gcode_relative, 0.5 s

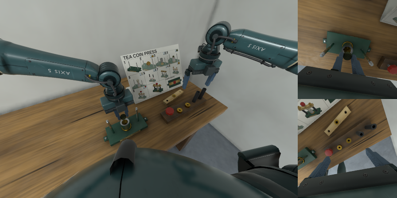R 440 -306 204, 0 0 -100, 0 -100 0, 110. L 383 54 125, -1 0 -100, 32 -95 0, 26. Base. Head -11 46. Camera 108 -15 498, 68 -13 -72, -18 -98 0

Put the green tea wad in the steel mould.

T2 G91 G1 X-0.1 Y0.4 Z-10.1 A0.0 B0.1 C0.9 S24.1
